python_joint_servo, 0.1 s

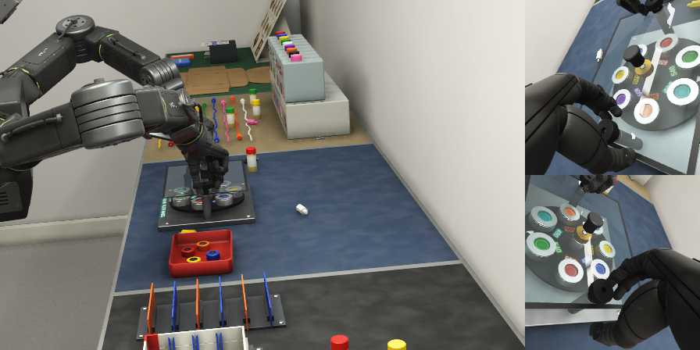R joints 120 51 -118 125 82 -43 35, 457 -99 84, 0 0 -100, 71 71 0, 36, tips 12 16 104, 21 66 106, 5 62 105, -8 35 50, -18 34 45. L joints 122 51 -122 120 93 -39 18, 474 114 84, 0 0 -100, -64 77 0, 37, tips 13 -15 104, 20 -63 105, 5 -66 106, -8 -34 51, -18 -34 45. Torso joints 621. Base. Camera 200 -1726 604, 21 93 -29, 97 -24 -7
right.servo_j([2.091, 0.884, -2.064, 2.187, 1.431, -0.752, 0.605])
right.gripper.move(0.036)
right.move_thumb(0.012, 0.016, 0.104)
right.move_index(0.021, 0.066, 0.106)
right.move_middle(0.005, 0.062, 0.105)
right.move_ring(-0.008, 0.035, 0.050)
right.move_little(-0.018, 0.034, 0.045)
left.servo_j([2.131, 0.885, -2.137, 2.094, 1.620, -0.679, 0.314])
left.gripper.move(0.037)
left.move_thumb(0.013, -0.015, 0.104)
left.move_index(0.020, -0.063, 0.105)
left.move_middle(0.005, -0.066, 0.106)
left.move_ring(-0.008, -0.034, 0.051)
left.move_little(-0.018, -0.034, 0.045)
torso.move(0.621)
base.move(0.000, 0.000, 0.000)

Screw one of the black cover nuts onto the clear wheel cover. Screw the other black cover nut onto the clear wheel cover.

right.servo_j([2.100, 0.933, -2.071, 2.209, 1.443, -0.761, 0.565])
right.gripper.move(0.035)
right.move_thumb(0.013, 0.015, 0.104)
right.move_index(0.020, 0.063, 0.105)
right.move_middle(0.005, 0.063, 0.105)
right.move_ring(-0.008, 0.035, 0.053)
right.move_little(-0.018, 0.034, 0.047)
left.servo_j([2.148, 0.923, -2.145, 2.147, 1.596, -0.691, 0.338])
left.move_thumb(0.013, -0.015, 0.105)
left.move_middle(0.005, -0.064, 0.105)
left.move_ring(-0.008, -0.034, 0.054)
left.move_little(-0.018, -0.033, 0.048)
